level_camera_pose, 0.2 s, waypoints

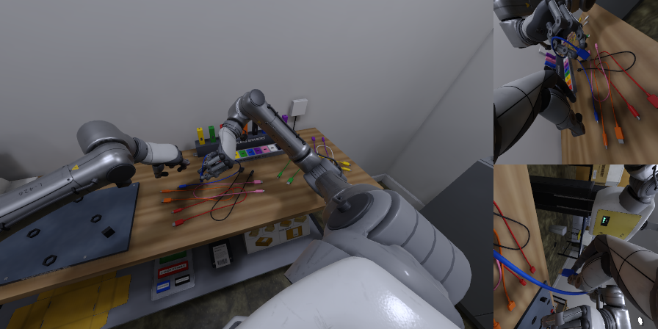R -131 385 381, -80 50 -33, 38 0 -93, 2, tips 16 38 134, 17 64 136, 7 48 67, -11 47 60. L -245 425 424, -18 94 31, -86 0 -51, 15, tips 16 -29 122, 18 -73 123, 7 -47 80, -11 -44 71. Base. Head -40 42. Camera 554, 0 68 74, 100 0 0
R467596345420550467538500407002t500500500i500500500m500500500r500500500 L439606356482594531414500449015t500500500i500500500m500500500r500500500 B500500500 E500500

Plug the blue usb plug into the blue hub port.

R467596345420550467538500407000t504536483i507463481r500499500 L437607358483596521422500437015t500501500
